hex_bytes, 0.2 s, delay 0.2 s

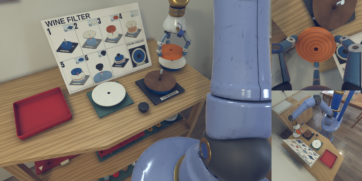R 153 397 663, -1 100 -1, -90 0 44, 103, tips 0 -62 147, 51 29 147, -50 28 147. Base. Camera 526, 0 70 71, 100 0 0

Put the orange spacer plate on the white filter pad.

6FA7FD92380080080062080080080080E7F17FE8048107FD800800800
